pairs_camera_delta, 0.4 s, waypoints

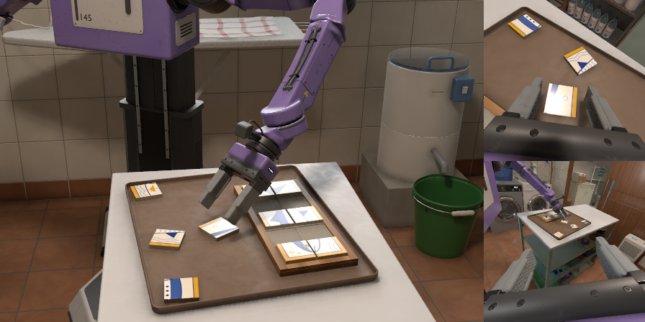R -588 -319 1479, 79 45 -41, -47 3 -88, 94. L -41 87 1211, -58 79 -17, -64 -33 69, 67. Camera 643, 1 -91 -42

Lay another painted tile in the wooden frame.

R: position x=+0 y=+0 z=+0 rotation rx=+0.0 ry=+0.1 rz=+0.0 | L: position x=-2 y=+24 z=+11 rotation rx=-0.1 ry=-0.5 rz=-0.2
